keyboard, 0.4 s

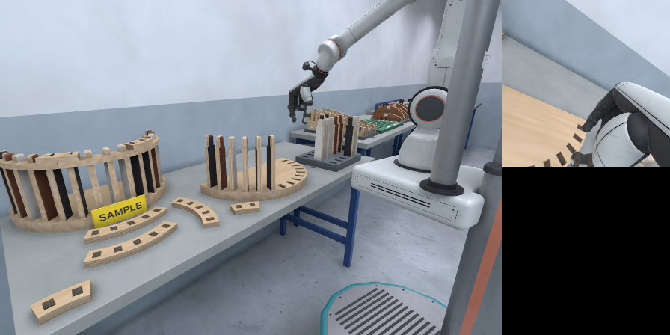R 205 156 1133, -1 100 -1, -54 0 84, 24, tips 21 35 176, 21 99 178, 9 62 105, -14 57 94, -30 56 85. Base. Camera 402, -1 31 95, 100 2 0

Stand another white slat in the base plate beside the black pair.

> d51 f1 w69 q4 x1
